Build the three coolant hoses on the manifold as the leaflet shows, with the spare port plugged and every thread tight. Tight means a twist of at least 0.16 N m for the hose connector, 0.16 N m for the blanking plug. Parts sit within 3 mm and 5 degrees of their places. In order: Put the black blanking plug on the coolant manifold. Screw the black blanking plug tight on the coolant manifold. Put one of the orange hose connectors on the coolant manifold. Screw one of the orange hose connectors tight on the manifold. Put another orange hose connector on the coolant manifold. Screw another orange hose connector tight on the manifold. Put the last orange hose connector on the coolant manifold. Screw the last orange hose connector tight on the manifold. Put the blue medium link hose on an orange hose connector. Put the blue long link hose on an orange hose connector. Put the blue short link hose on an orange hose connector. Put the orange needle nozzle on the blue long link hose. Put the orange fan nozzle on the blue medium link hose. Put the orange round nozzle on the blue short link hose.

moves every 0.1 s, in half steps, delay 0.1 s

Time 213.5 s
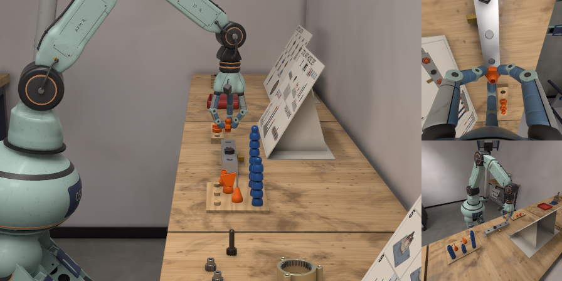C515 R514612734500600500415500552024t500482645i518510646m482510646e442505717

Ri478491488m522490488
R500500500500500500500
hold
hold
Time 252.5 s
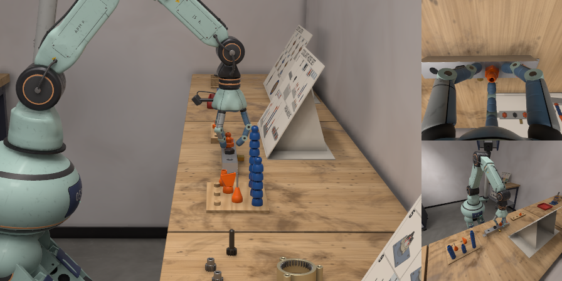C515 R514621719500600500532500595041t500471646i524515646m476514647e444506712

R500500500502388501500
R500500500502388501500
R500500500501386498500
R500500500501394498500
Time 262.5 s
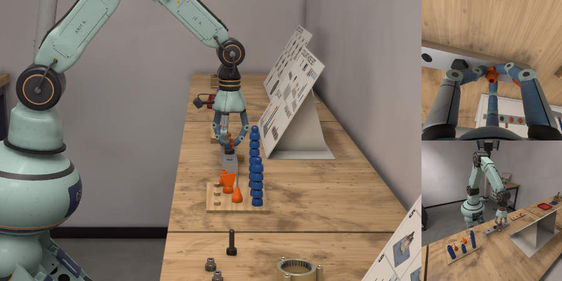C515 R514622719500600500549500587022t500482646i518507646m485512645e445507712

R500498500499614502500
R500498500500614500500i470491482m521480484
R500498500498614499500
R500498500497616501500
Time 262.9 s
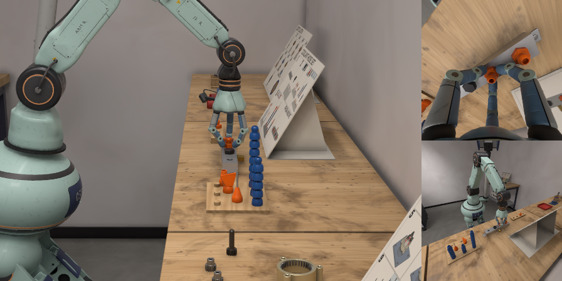C515 R514622719500600500598500519022t500482646i517508646m484512645e445507712

R501498498499616502500
R499498497500616500500i470492482m521479484
R498498499498614499500
R498498499498614499500
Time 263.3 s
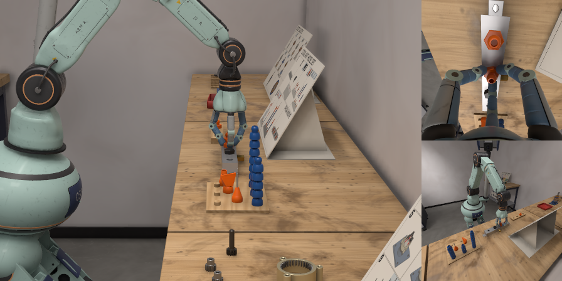C515 R514622719500600500577500436021t500482646i516509646m484511645e445507712

R498498499500616500500
R498498499499614502500
R498498499499616502500i473488483
R498498499500616500500
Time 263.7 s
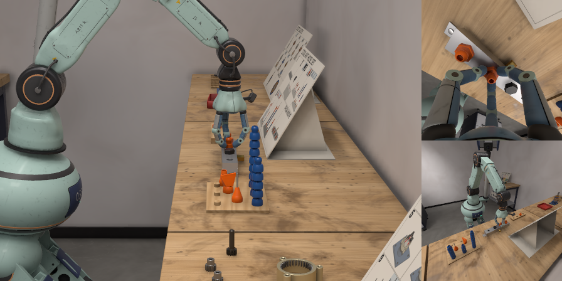C515 R514622719500600500500500400021t500482646i514511646m482509646e445507712

R498498499500614500500
R497498501499616502500
R497498501499616502500i475487483m524482483
R497498501497606501500
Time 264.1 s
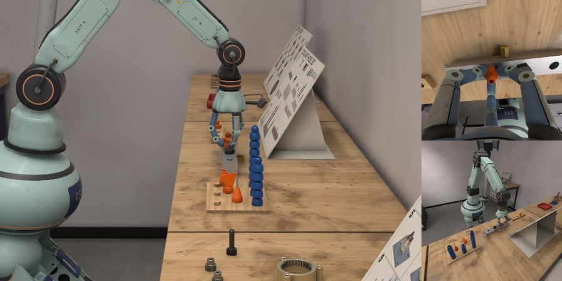C515 R514622718500600501423500436021t500482646i514511646m482509646e445507712

R499498502498566499500
R499498502500524500500
hold
hold
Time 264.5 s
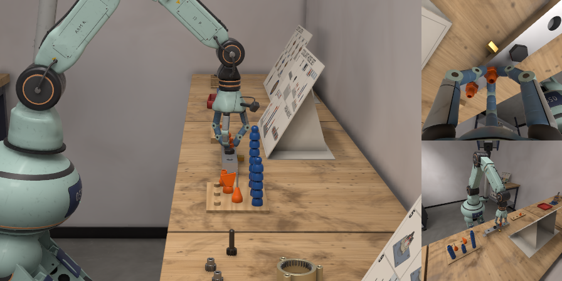C515 R514622718500600500404500472021t500482646i514510646m482509646e445507712

R499498502500498500500t500516492i481490488m519487488
Rt500505498i493496497m507495497
R499498502500498500500t500499500i501500500m499500500
R499498502500494500500t500497500i502502500m497501500
R499498502500476500500t500496500i503502500m496502500
R500500500500454500500t500492500i508504500m493504500
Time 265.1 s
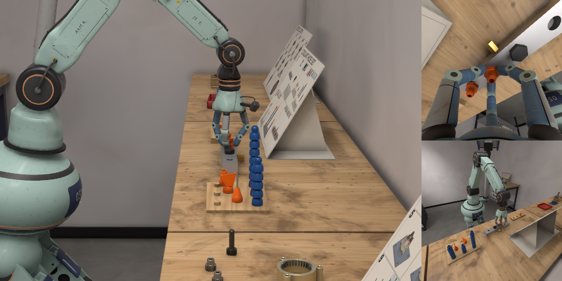C515 R514622719500600500405500468027t500478646i517512646m480510646e445507712

R500500500500426500500t500492500i509503500m496504500
R500500500500404500500t500496500i506502500
R500500500503394499500i502500500
R500500500503390499500
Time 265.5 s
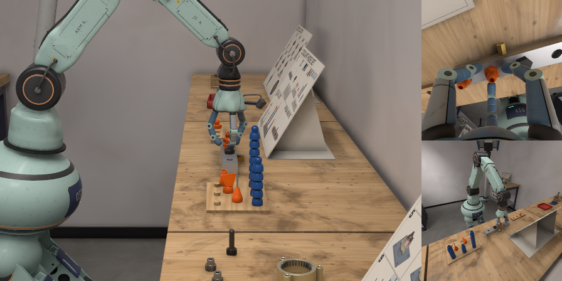C515 R514622719500600500441500419041t500471646i525515646m476514646e445507712

R500500500500390500500
R500500500500392500500
R500500500502392501500
R500500500503390499500
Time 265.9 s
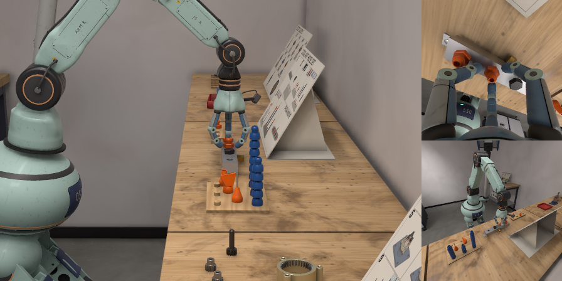C515 R514622719500600500520500402041t500471646i525515646m476514646e445507712

R500500500501390498500
R500500500500392500500
R500500500500390500500
R501500498502390501500
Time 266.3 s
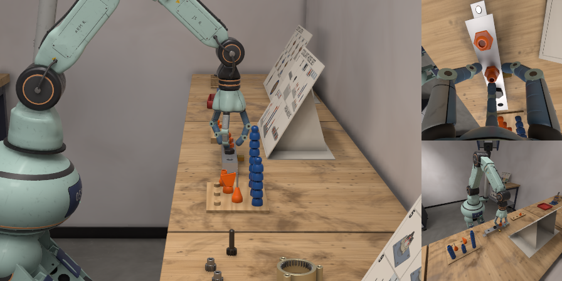C515 R514622719500600500586500449041t500471646i525515646m476514646e445507712

R500500500502390501500
R500500500501390498500
R500500500501390498500
R500500500500390500500
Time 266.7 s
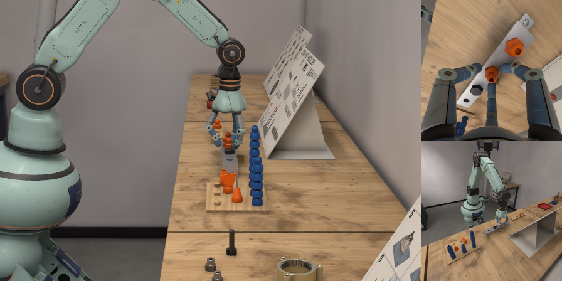C515 R514622719501600500595499530041t500471646i525514646m476514646e445507712

R500500500500392500500
R500500500502390501500
R500500500502390501500
R500500500500398500500
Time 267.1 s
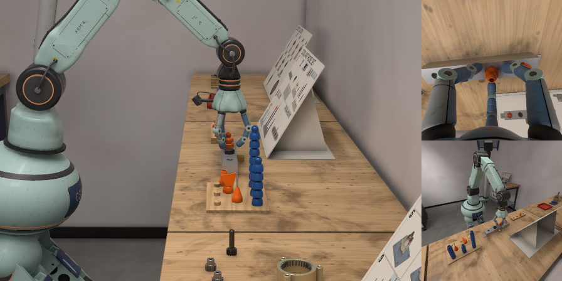C515 R514622719500600500541500591041t500471646i524514646m476514646e445507712

R500500500501438498500
R500500500500480500500
hold
R500500500500500500500
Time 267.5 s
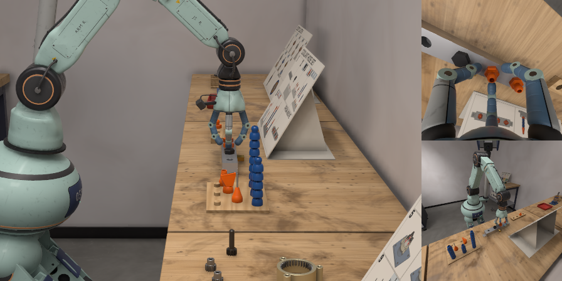C515 R514622719500600500504500600041t500471646i524514646m476514646e445507712

hold
hold
Rt500504500i497498500m503498500
R500502500500502500500
Rt500504500i497498500
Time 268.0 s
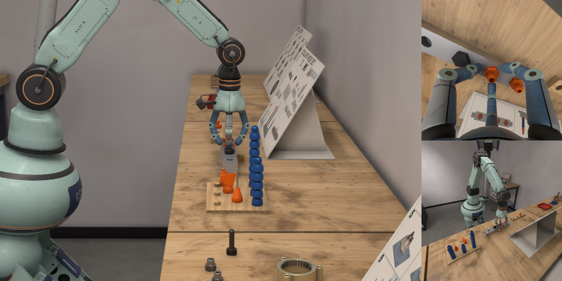C515 R514622719500600500505500600036t500474646i522513646m478513646e445507712

Rt500504500i497498500m503498500
Rt500504500i497498500m503498500
R500500500500502500500t500504500i497498500
Rt500504500i496498500m503498500
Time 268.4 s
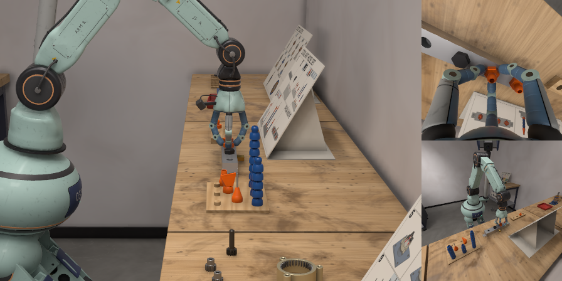C515 R514622718500600500506500600029t500478646i519511646m480511646e445507712

R500500500500504500500t500499500i500500501m499500500
R500500500500520500500t500508496i490494495m510494495
R500500500500542500500t500516492i480488488m520488489
R502500501498572499500t500522489i473485482m526485483
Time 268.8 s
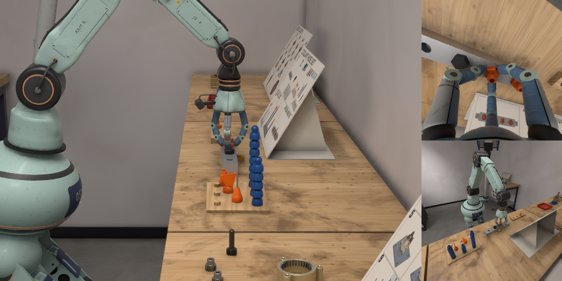C515 R514622719500600500522500598024t500481645i518509646m483511645e445507712

R502500501498596499500t500520490m524485484
R500498500500604500500i473489483m521484485
R499498502500606500500
R499498502499606502500m520483486
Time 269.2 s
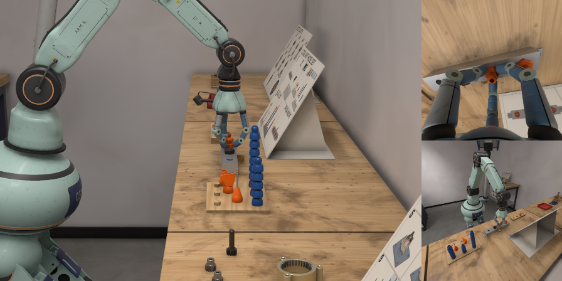C515 R514622719500600500583500555022t500482645i518507645m485511645e445507712

R500498500500606500500i472491484
R500498500500606500500
R500498500500606500500
R500498500498606499500
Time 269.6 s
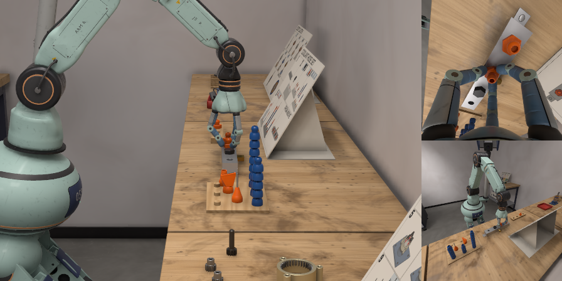C515 R514622719500600500598500478022t500482645i518508645m485511645e445507712

R500498500497606501500
R500498500500604500500i472491483m520482485
R500498500500606500500
R500498500500606500500
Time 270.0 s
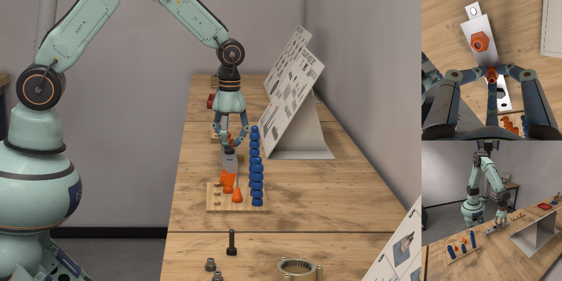C515 R514622719500600500551500414022t500482645i517508645m484510645e445507712

R500498500499606502500
R500498500497606501500
R500498500498606499500
R500498500498606499500t500516491i475494486m517482487
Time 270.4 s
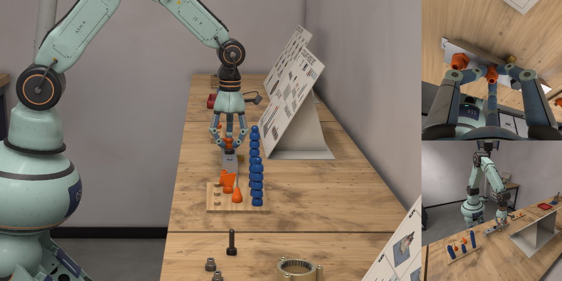C515 R514622719500600500474500404021t500483645i517507645m486512645e445507712

R500498500500600500500t500518490i472494484m518479485
R500498500500562500500i471497484m516477485
Ri470498484m515475485
Ri470499484
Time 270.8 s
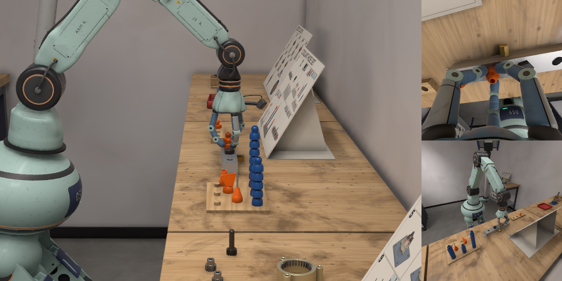C515 R514622719500600500432500426020t500483645i518504645m488514644e445507712

Rt501518491i469500484m514474485
Rt501518491m513473485
Rt501518491i469501484m513472485
Rt500509496i483500493m508485494
Rt500500499i500499500m501500500
Rt500498500i502501500m498501500
Rt500496500i503503500m497502500
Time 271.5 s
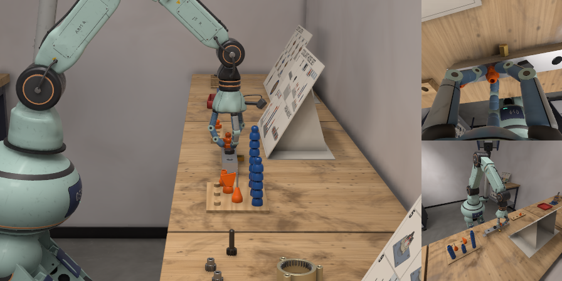C515 R514622719500600500432500426024t500481645i520504645m487515645e445507712

Rt500494500i505506500m493501500
Rt500492501i504507501m491500501
Rt500494501i503506501m492499501
Ri501505501m495499501
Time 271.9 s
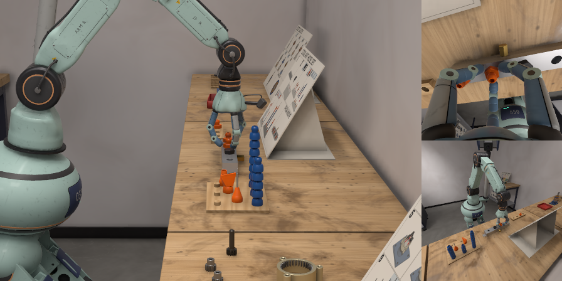C515 R514622719500600500432500427037t500473646i524511646m479515646e445507712

Rm497499501
hold
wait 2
R500492500
R500478500
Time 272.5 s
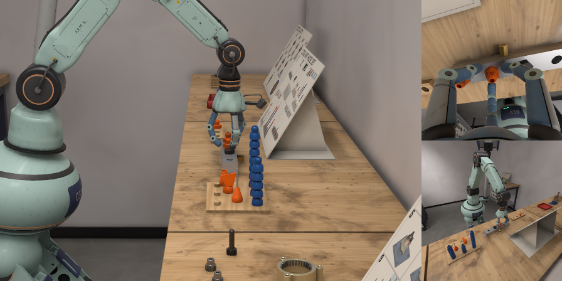C515 R514622719500600500432500427040t500472646i524514646m476514647e445507712

R499462502
R499448506500498500500
R497450530500480500500
R494464568500452500500
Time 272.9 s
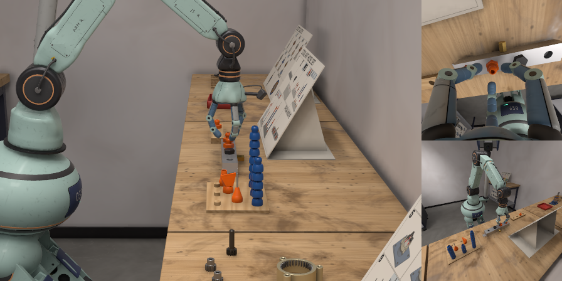C515 R514613720501600500434501425040t500472646i524514646m476514647e440503713

R491482596500432500500
R491498605500426500500
R489508606502426501500
R488512607502426501500
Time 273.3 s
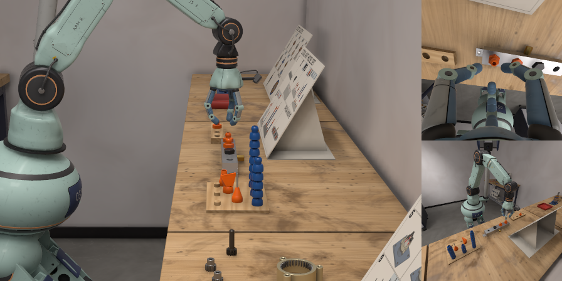C515 R512610741501600500479500402040t500472646i524514646m476514647e440504721

R490514607502426501500
R490514607502428501500
R490514607502428501500
R489514606502426501500
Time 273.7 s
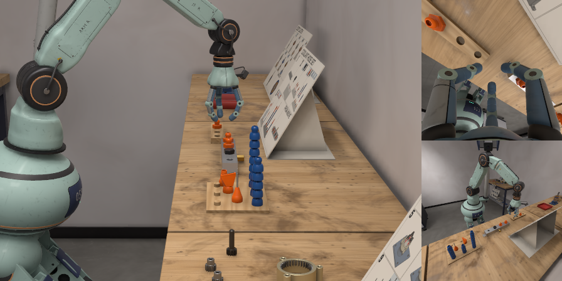C515 R510613765500600500535500406040t500472646i524514646m476514647e443509731

R489512601503430499500
R491512596503434499500
R493510579502446501500
R494508557502460501500
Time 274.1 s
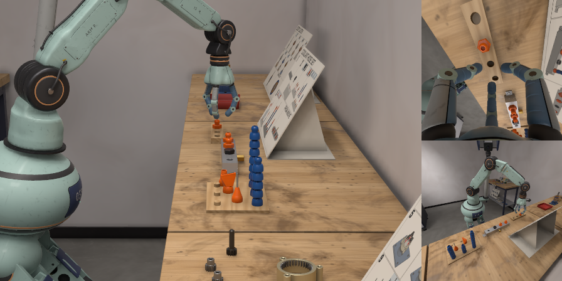C515 R507615787500600500577500436040t500472646i524514646m476514647e445515741

R497504534503476499500
R497502514501490498500
hold
hold
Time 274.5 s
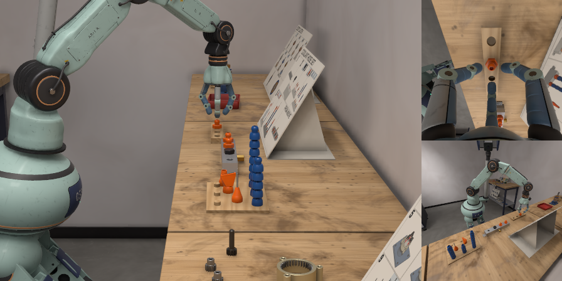C515 R507616793500600500586500449040t500472646i524514646m476514647e445516744

hold
R501520498502500501500t500502500i497499500m504498499
R501540498t500508497i490494496m511493495
R501546498t500504499i495497498m505497498
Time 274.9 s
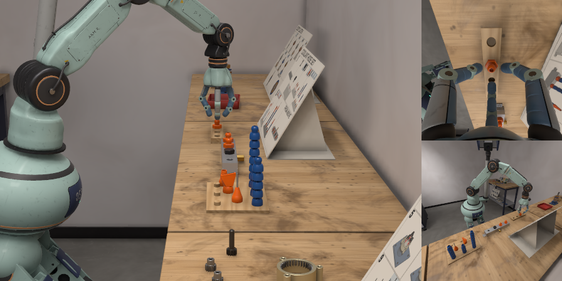C515 R507620793500600501586500449033t500475646i521512646m479512645e447518744

R500540500t500499501i502501501m498501501
R500522500
hold
Rm498501501
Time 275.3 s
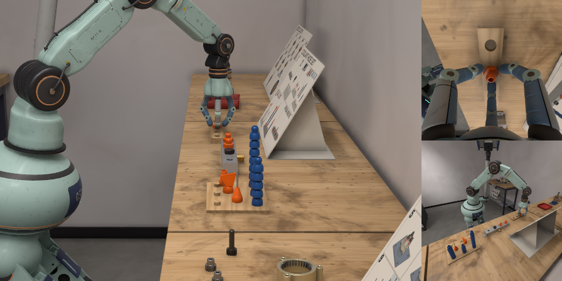C515 R507626793500600501586500449036t500474647i523513646m478513646e448520745

hold
Rt500505500i496498500m504498500
hold
Rt500505500i496498500
Rt500505500i496498500m504498500
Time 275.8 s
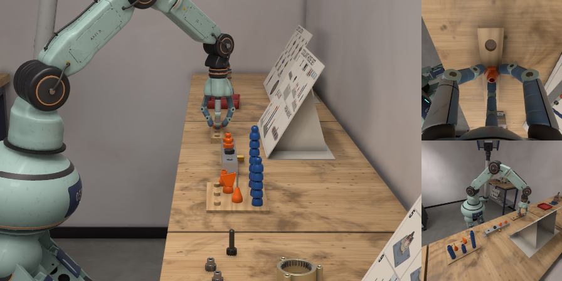C515 R507626793500600501586500449028t500478647i519511647m481511647e448520745

Rt500501500i496497500m499500500
Rt500504498i496497498m504497498
Rt500510495i488493494m512493494
Rt500513494i485491492m517491492
Rm516491492
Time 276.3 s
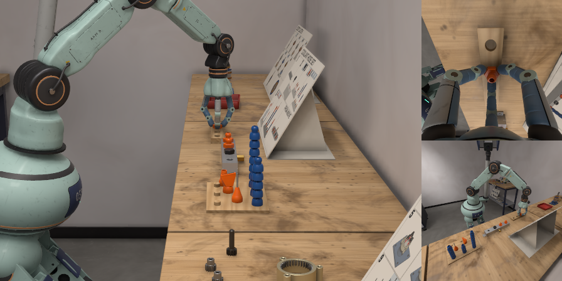C515 R507626793500600501586500449025t500480646i518510646m481511646e448520745

Ri486492492
Ri485492492
Rt500512495
Ri484492492m516490492
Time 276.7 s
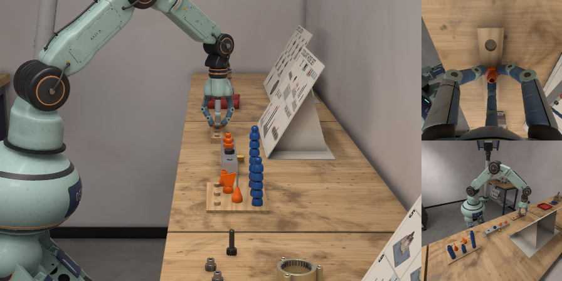C515 R507626793500600501586500449025t500480646i517510646m482511646e448520745

Rt500513494m516490491
R500498500i484491491m517490491
R500486500t500514494i483491491
R499472497500496500500
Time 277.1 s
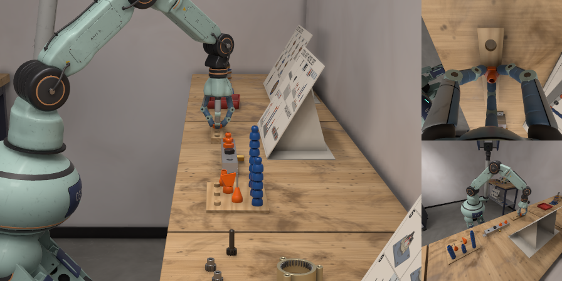C515 R507626793500600501586500449024t500480646i517510646m482510646e448520745

R491466482500482500500t500514493i483491490m518490490
R482466460500464500500t500514493i482490490m519489490
R470476430500438500500t500515493i481490489m520488489
R466486406500418500500t500516492i480489488m521488488
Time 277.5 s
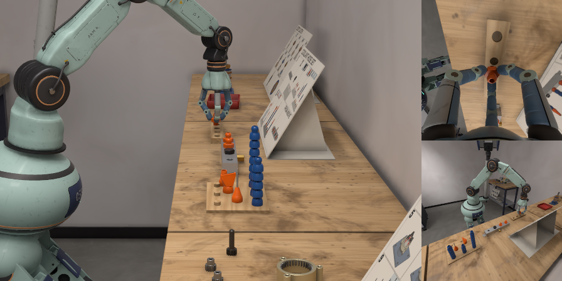C515 R504618787500600501595500467024t500481646i517510646m482511646e443511738

R474492394499408502500
R485494388499404502500
R497494387499404502500
R504492386500406500500
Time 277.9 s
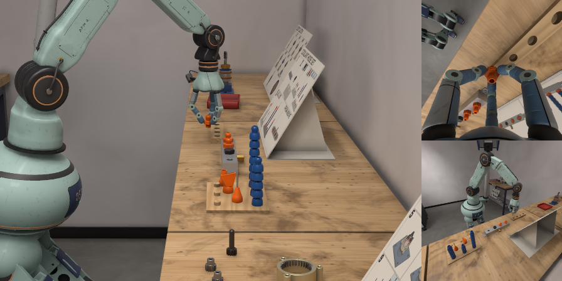C515 R499617763500600501593499536024t500481646i517510646m482511646e437503726

R507492385500406500500
R508494388500406500500
R508494388499406502500
R508494388500406500500
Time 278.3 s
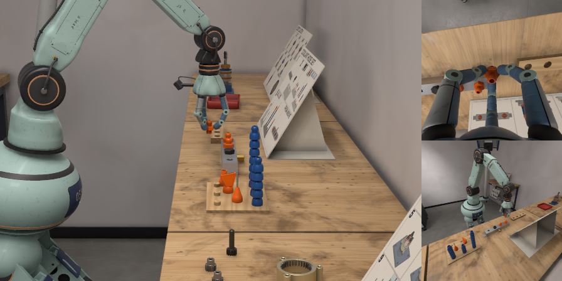C515 R500615738500600501546499589024t500481646i517510646m482511646e434500716

R509494386500404500500
R512494388498406499500
R522494391498406499500
R532494393500406500500
